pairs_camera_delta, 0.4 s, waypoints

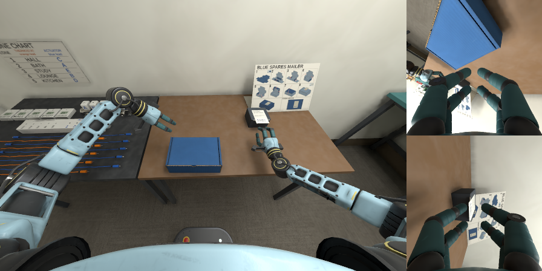R 307 -18 708, -4 -67 75, 0 -75 -67, 23, tips 19 -20 131, 19 20 131, -19 20 131, -19 -20 131. L -151 -45 610, 56 36 74, -65 -35 67, 10, tips 19 13 131, 19 -13 131, -19 -13 131, -19 13 131. Base. Head 0 52. Camera 1473, 0 -62 -78

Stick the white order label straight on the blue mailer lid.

R: position x=+3 y=+0 z=+2 rotation rx=+0.0 ry=-0.1 rz=+0.0 grip=+1 thumb thumb_x=+0 thumb_y=+0 thumb_z=+0 index index_x=+0 index_y=+0 index_z=+0 middle middle_x=+0 middle_y=+0 middle_z=+0 ring ring_x=+0 ring_y=+0 ring_z=-1 | L: position x=+3 y=-1 z=+1 rotation rx=-0.2 ry=+0.1 rz=-0.3 thumb thumb_x=+0 thumb_y=+0 thumb_z=+0 index index_x=+0 index_y=+0 index_z=+0 middle middle_x=+0 middle_y=+0 middle_z=+0 ring ring_x=+0 ring_y=+0 ring_z=+0 | base forward=+32 left=-40 turn_left=+0.0
